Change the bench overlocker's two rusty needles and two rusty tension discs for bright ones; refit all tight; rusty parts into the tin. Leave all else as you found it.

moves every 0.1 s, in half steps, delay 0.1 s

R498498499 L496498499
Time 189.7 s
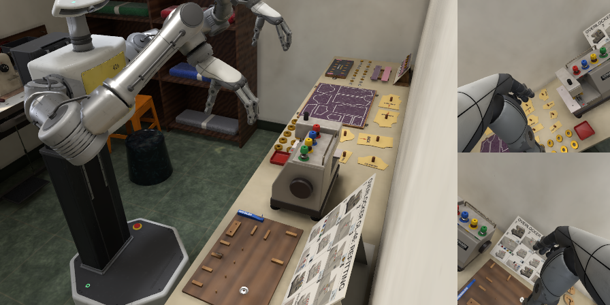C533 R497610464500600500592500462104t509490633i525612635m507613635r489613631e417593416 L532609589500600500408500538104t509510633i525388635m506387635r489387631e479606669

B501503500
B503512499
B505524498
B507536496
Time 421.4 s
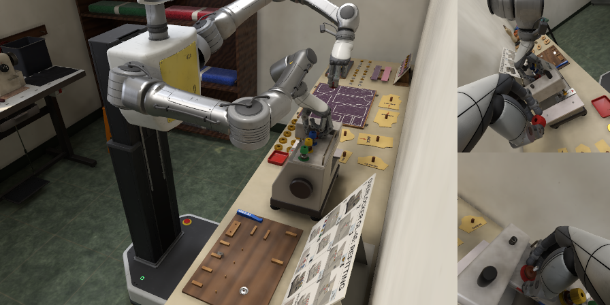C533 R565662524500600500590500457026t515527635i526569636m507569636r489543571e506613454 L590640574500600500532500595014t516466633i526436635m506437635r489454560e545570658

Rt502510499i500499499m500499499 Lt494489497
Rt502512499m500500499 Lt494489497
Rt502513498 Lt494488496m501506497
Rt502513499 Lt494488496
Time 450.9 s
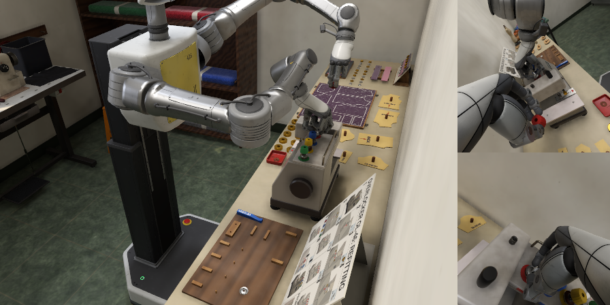C533 R565663523500600500590500457006t517536623i518567624m507548568r489546560e507611454 L590640574500600500532500595014t516466633i526436635m507436635r489454560e545570658

Rt499511496 Lt494489497
Rt499507498i501492497 Lt494489497
Rt500501500i500499500 Lt494489497
Rt500499500i500501500 Lt494489497
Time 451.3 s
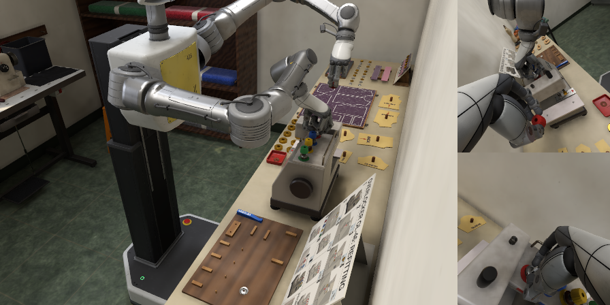C533 R565663523500600500590500457006t517536623i518567624m507548568r489546560e507611454 L590640574500600500532500595014t516466634i526436635m507436635r489454560e545570658

Lt494489497
Rt500498500i500502500 Lt494489496
Rt499496500i499503500m500499504r500499504 Lt494488496
Rt499493499i499506499m500498507r500499506 Lt494488496
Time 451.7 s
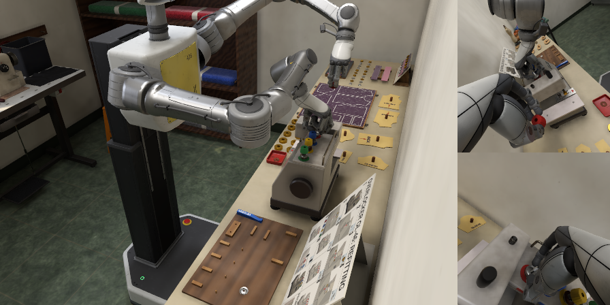C533 R565663523500600500590500457009t517534623i518569624m507548568r489546561e507611454 L590640574500600500532500595014t516466633i526436635m507436635r489454560e545570658

Rt499493499i499506499m500499509r500499506 Lt494489497
Rm500500507r500499506 Lt494489497
Rm500501505r500499505 Lt494489497
Rm500500503r500499504 Lt494489497
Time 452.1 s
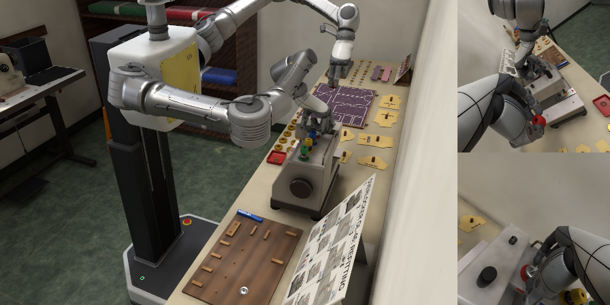C533 R565663523500600500590500457018t516527622i517575624m507547578r489544569e507611454 L590640574500600500532500595014t516466634i526436635m507436635r489454560e545570658

Rm500500502 Lt494489496
Lt494489496
Rm500500501r500500501 Lt494488496
Lt494489497
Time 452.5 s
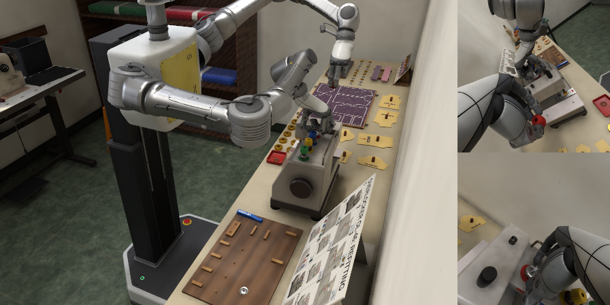C533 R565663523500600500590500457018t516527622i517575624m507547580r489544571e507611454 L590640574500600500532500595014t516466633i526436635m507436635r489454560e545570658

R496492501 Lt494489497
R496476501 Lt494489497
R498462499e501490498 Lt494489497
R498456499 Lt494489497
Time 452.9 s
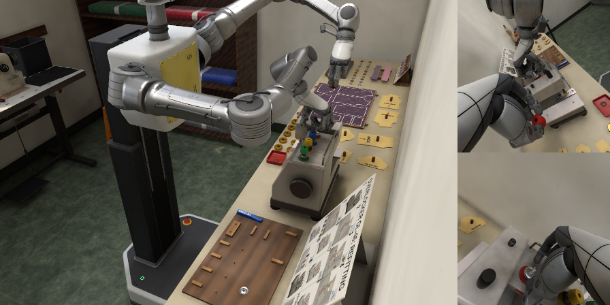C533 R565659524500600500590500457018t516527622i517575624m507547580r489544571e507609454 L590640574500600500532500595014t516466634i526436635m507436635r489454560e545571658

R498456499 Lt494489497
R498456499 Lt494488496
R498464499 Lt494488496
R496480499 Lt494489496
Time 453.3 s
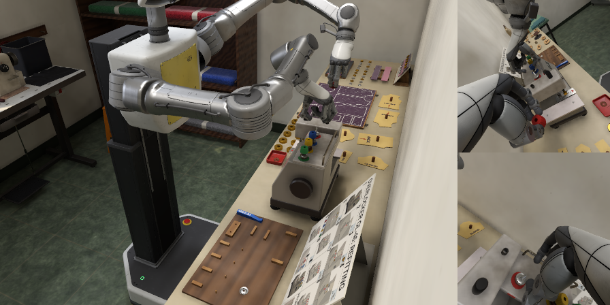C533 R565650524500600500590500457018t516527622i517575624m507547580r489544571e507604455 L590640574500600500532500595014t516466633i526436635m507436635r489454560e545571659

Lt494489497
R498498499 Lt494489497
Lt494489497
Rt500499501i500501501 Lt494489497
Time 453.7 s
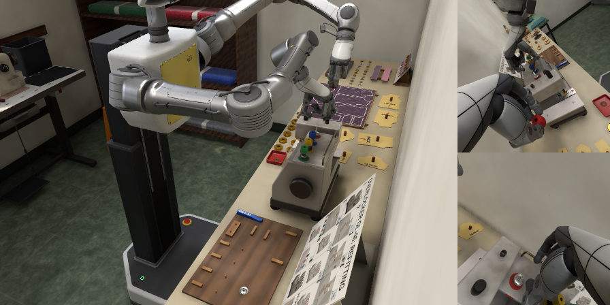C533 R566649523500600500590500457018t516527622i517575624m507547580r489544571e507604455 L590640574500600500532500595014t516466634i526436635m507436635r489454560e545571658

Rt499495506i500507507m499500509 Lt494489496
Rt496484511i502521512m499509530 Lt494489496m500505498
Rt494471511i503530510m499537549 Lt494488496
Rt495470506i506525505m501563545 Lt494489497
Rm501549526 Lt494489497
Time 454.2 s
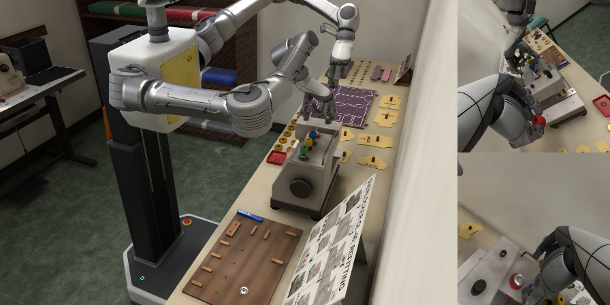C533 R565649523500600500590500457062t511506635i520602636m506565621r489544571e507604455 L590640574500600500532500595014t516466633i526436635m507436635r489454560e545571659

Rt499490498i504506499m501530505 Lt494489497
Ri503503499m500513499 Lt494489497
Lt494489497
Rm500505500 Lt494489497
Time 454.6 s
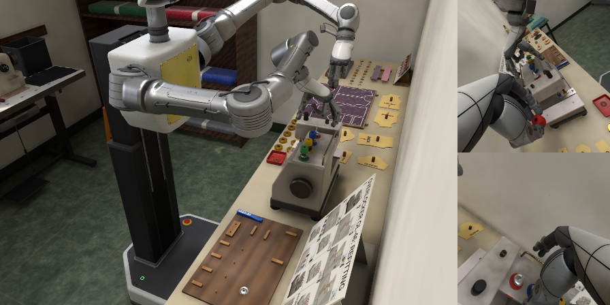C533 R565649523500600500590500457104t509491633i525611635m507610635r489544571e507604455 L590640574500600500532500595014t516466634i526436635m507436635r489454560e545571659

Rt500499500 Lt494489497
R501498504t501505501i500495501m500496500 Lt494489496
R515496519t501509501i500492501m500492500 Lt494489496
R529494531t502512500i500489500m500490500 Lt494489496
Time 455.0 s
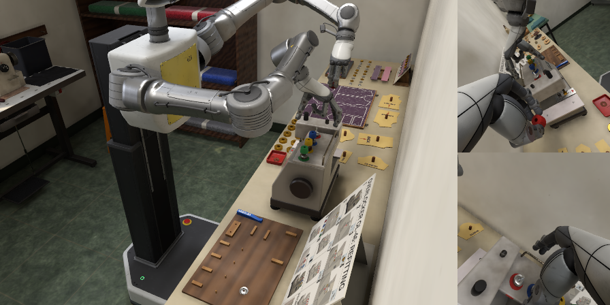C533 R566649524500600500590500457101t509493634i525609635m507611635r489544571e508604457 L590640574500600500532500595014t516466634i526436635m507436635r489454560e545571659

R535492536t502511500i500489500m500489500 Lt494489497
R534494534t502510500i500490500m500489500 Lt494489497
R534492534t502510500i500490500m500489500 Lt494489497
R526494528t502510500i500490500m500489500 Lt494489497
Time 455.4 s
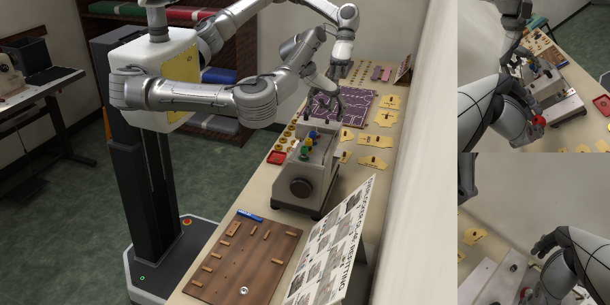C533 R574648532500600499590500457074t511506634i525595636m507597635r489544571e512602466 L590640574500600500532500595014t516466633i526436635m507436635r489454560e545571659

R512496513t502511500i500490500m500489500 Lt494489497
Rt502511500i500489500m500489500 Lt494489497
Rt502510500i500489500m500489500 Lt494489497
R496498499t501509500i500489500m500489500 Lt494489497
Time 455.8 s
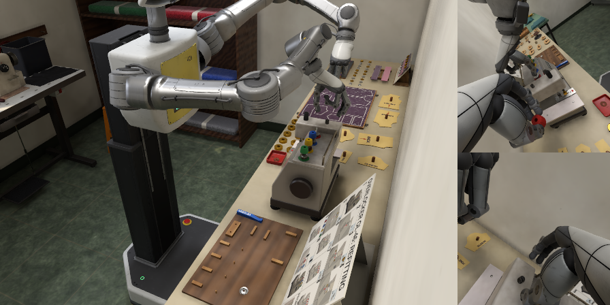C533 R577648535500600500590500457047t513519634i525582636m506583635r489544571e513602469 L590640574500600500532500595014t516466634i526436635m507436635r489454560e545571658

Rt501508500i500494500m500490500 Lt494489496
Rt500503500i500494500m500495500 Lt494489496
Rt500502500m500497500 Lt494489496
Rt500502500 Lt494489497
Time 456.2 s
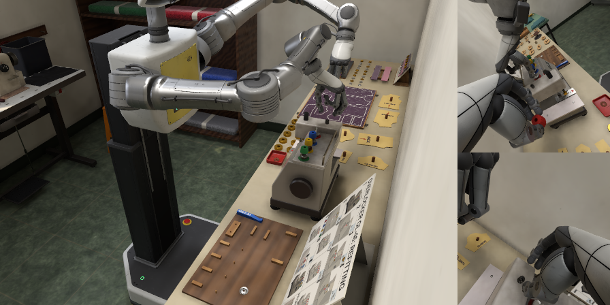C533 R577648535500600500590500457030t515527634i525573636m506573635r489544571e513602469 L590640574500600500532500595014t516466633i526436635m507436635r489454560e545571658

Rt500503499i500498499m500497499r500500499 Lt494489497
Rt500501500i501500500m500499500r500499500 Lt494489497
Rt500501500i500499500 Lt494489497
Rt500506499i500497499m500498499r500500499 Lt494489497
Rt500500501i500501500m500501500r500501500 Lt494489497
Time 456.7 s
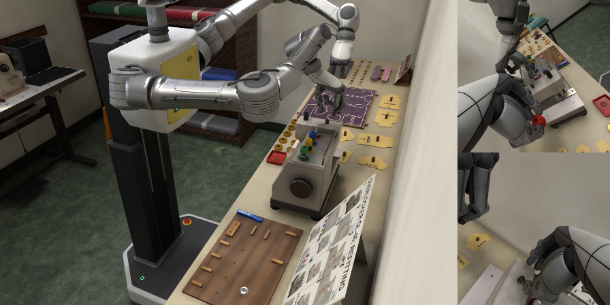C533 R577648535500600500590500457026t515529634i526571636m506571635r489543571e513602469 L590640574500600500532500595014t516466634i526436635m507436635r489454560e545571658

Rt500500501 Lt494489497
Rr500500501 Lt494489496
Lt494489496
Lt494489496
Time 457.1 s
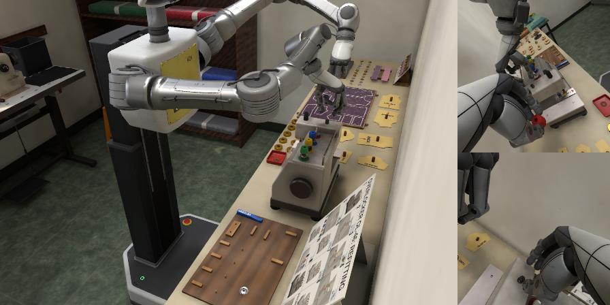C533 R577648535500600500590500457026t515530635i526572635m506572635r489544571e513602469 L590640574500600500532500595014t516466634i526436635m507436635r489454560e545571658

Lt494489497
R496514499 Lt494489497
R494534500 Lt494489497
R493542498e499536498 Lt494489497e505502495
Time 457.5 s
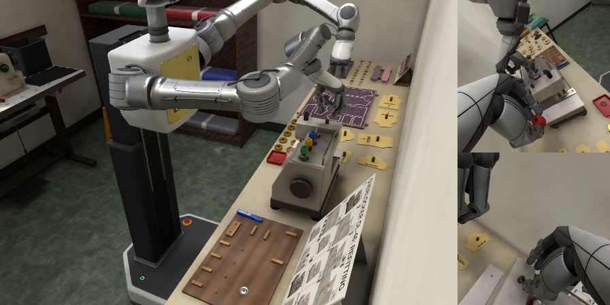C533 R577650535500600500590500457026t515530635i526572635m506572635r489544572e513603468 L590640574500600500532500595014t516466633i526436635m507436635r489454560e545571658

R495536497 Lt494489497
R496520499 Lt494489497
Lt494489497
Lt494489497
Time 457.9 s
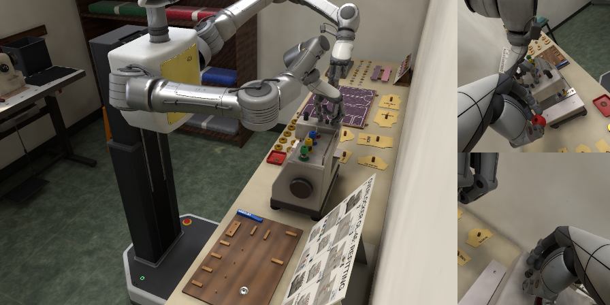C533 R577657535500600500590500457026t515530635i526572635m506572635r489544572e513608468 L590640574500600500532500595014t516466634i526436635m507436635r489454560e545571658

Lt494489496
Rt500503500i500499500 Lt494489496
Rt501506500i500495500m500496500 Lt494489496
Rt501506500 Lt494489497
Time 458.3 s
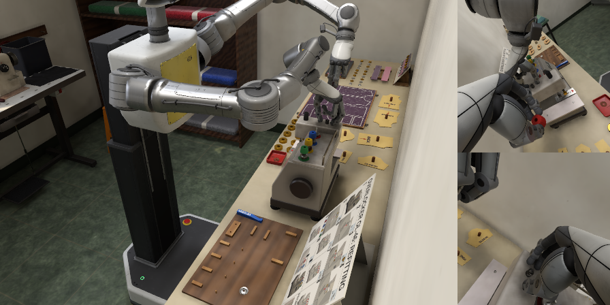C533 R577657535500600500590500457025t515531635i526571635m506572635r489544572e513608468 L590640574500600500532500595014t516466633i526436635m507436635r489454560e545571658

Rt501506500i500495500m500496500 Lt494489497
Rt501505500i500494500m500496500 Lt494489497
Rt501505500m500496500 Lt494489497
Rt501505500i500494500m500496500 Lt494489497
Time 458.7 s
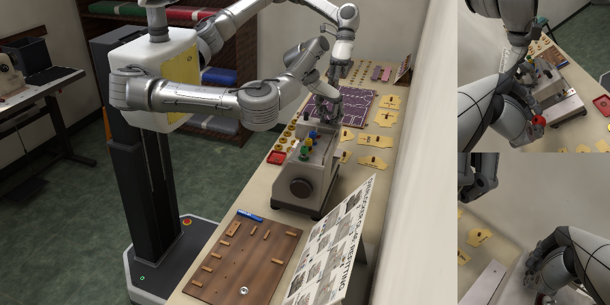C533 R577657535500600500590500457011t516538635i526564636m506566635r489544572e513608468 L590640574500600500532500595014t516466634i526436635m507436635r489454560e545571658

Rt501505500i500494500m500495500 Lt494489497
Rt500501499i500498499m500495500 Lt494489497
Rt500500499i499500499m500495500 Lt494489496
Rt501505499i499496499m500500499 Lt494489496
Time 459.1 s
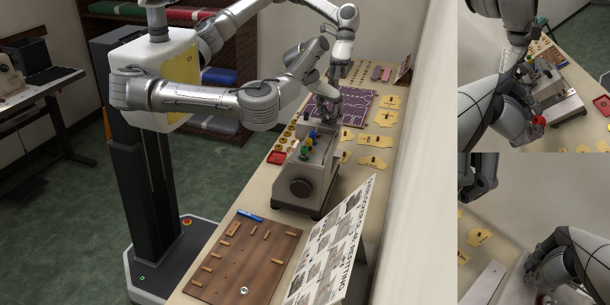C533 R577657535500600500590500457005t517540635i526561636m506562636r489544572e513607468 L590640574500600500532500595014t516466634i526436635m507436635r489454560e545571658

Rt501512497i499493499m500499499r500500498 Lt494489496
Rt502514496i499492498m500498498r500500497 Lt494489497
Rt501512496m500496498r500500497 Lt494489497
Rt501511496m500495498r500500497 Lt494489497
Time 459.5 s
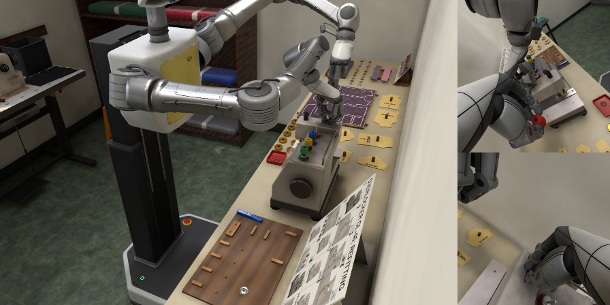C533 R577657535500600500590500457003t517542635i527560636m507562635r489544569e513608468 L590640574500600500532500595014t516466633i526436635m507436635r489454560e545571658

Rt501511497r500500497 Lt494489497
Rt501511496i498492497r500500497 Lt494489497
Rt501512496r500500497 Lt494489497
R496482499t501513496r500501497 Lt494489497
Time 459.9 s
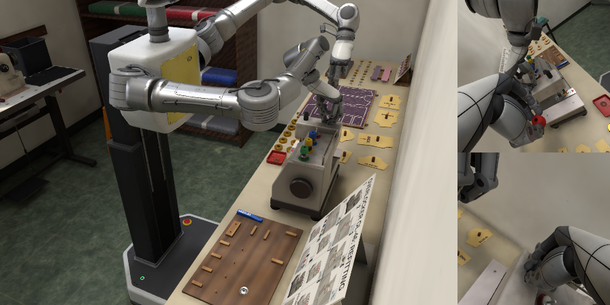C533 R577657535500600500590500457002t517542635i527560636m507562635r489544566e513608468 L590640574500600500532500595014t516466634i526436635m507436635r489454560e545571658

R495462495t501513496r500501497 Lt494489497
R478462481t501513496r500501497 Lt494489496
R457474464t501513495m500495497 Lt494489496
R448486452t501514495i497492497m500494497r500501498 Lt494489496
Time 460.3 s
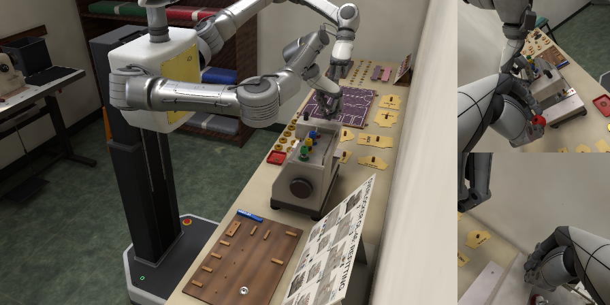C533 R574651532500600500590500457002t517543635i527560636m507562635r489545562e511604463 L590640574500600500532500595014t516466634i526436635m507436635r489454560e545571658

R447498450t501515495i497491497 Lt494489497
R461510465t501514495r500502499e481518462 Lt494489497m500506498
R481520484501500502500t501514495 Lt494489497
R495518497t501514495 Lt494489497
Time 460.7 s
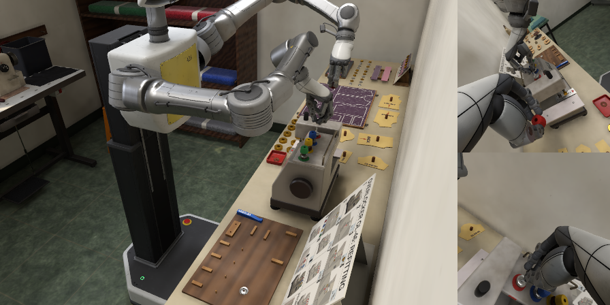C533 R565651524501600500590499457002t517543635i526560636m507562635r489546560e507606455 L590640573500600500532500595014t516466634i526436635m507436635r489454560e545571658

Rt501514495 Lt494489496
Rt501514495 Lt494489496
Rt501514495 Lt494489496
Rt501514495 Lt494489497
